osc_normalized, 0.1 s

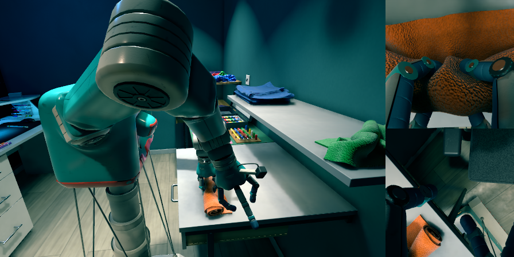R 420 -288 926, 37 -4 -93, -93 -7 -37, 40, tips 0 -27 123, 96 0 108, 0 27 123, -96 0 109. L 361 -32 792, 9 0 -100, 70 -71 6, 28, tips 0 23 122, 18 0 122, 0 -18 123, -15 0 122. Base. Camera 276 -725 1298, 4 94 -33, 100 -5 -3

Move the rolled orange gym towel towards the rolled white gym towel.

[0.000, 0.000, 0.000, 0.000, 0.000, 0.000, 0.37, 0.000, 0.000, 0.000, 0.000, 0.000, 0.000, 0.000, 0.000, 0.000, 0.000, 0.000, 0.000, -0.042, 0.007, 0.008, -0.002, 0.044, -0.001, 0.80, 0.000, 0.000, 0.000, 0.000, 0.000, 0.000, 0.000, 0.000, 0.000, 0.000, 0.000, 0.000, 0.000, 0.000, 0.000]
